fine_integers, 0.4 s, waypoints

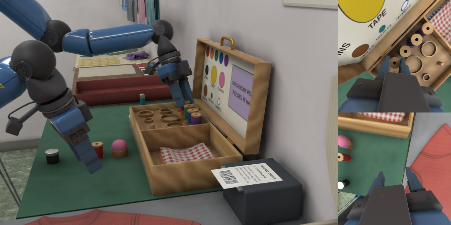R 413 -333 853, 32 12 -94, 34 -94 0, 60. L 698 16 849, 23 -33 -91, -82 -57 0, 28. Base. Camera 453 -1056 1177, 17 94 -31, 98 -19 -3
41316,-33273,85305,-29885,-5249,-5288,6027,69779,1576,84886,25714,-13370,5455,2828,0,0,0

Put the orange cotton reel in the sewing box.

41327,-33275,85303,-29885,-5250,-5286,6027,69769,1569,84853,25719,-13372,5454,4328,19,2,-1
